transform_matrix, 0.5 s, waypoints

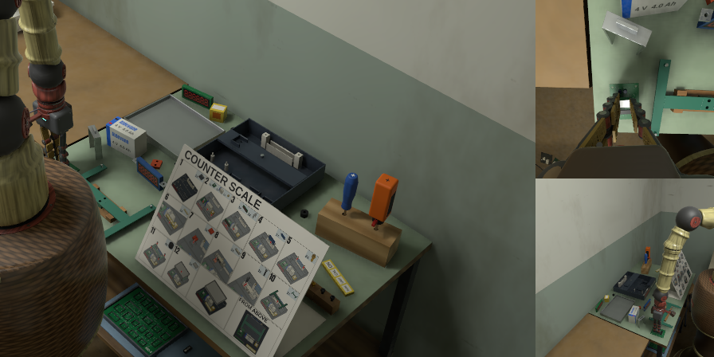R 431 167 34, 1 0 -100, -31 -95 0, 19. Base. Camera -845 -790 1367, 72 22 -66, 36 -93 8
matrix: 0.950 -0.311 0.006 0.431 -0.311 -0.950 -0.001 0.167 0.006 -0.001 -1.000 0.034; gripper: 0.019
base: 0.000 0.000 0.000

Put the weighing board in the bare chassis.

matrix: 0.952 -0.306 0.002 0.441 -0.306 -0.952 0.000 0.143 0.002 0.000 -1.000 0.099; gripper: 0.011
base: 0.001 0.001 0.000
